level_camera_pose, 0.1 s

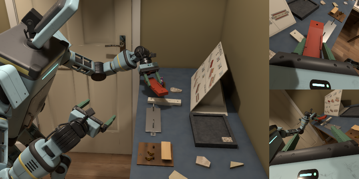R -132 574 890, 41 7 91, 85 34 -41, 110. L 111 700 1361, 32 57 -75, -92 0 -39, 56. Base. Camera 1662, 0 48 88, 100 0 0
R467643472541507591585534459110 L528675590532557425408500461056 B500500500

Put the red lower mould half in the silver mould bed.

L525675575516557420402500481050
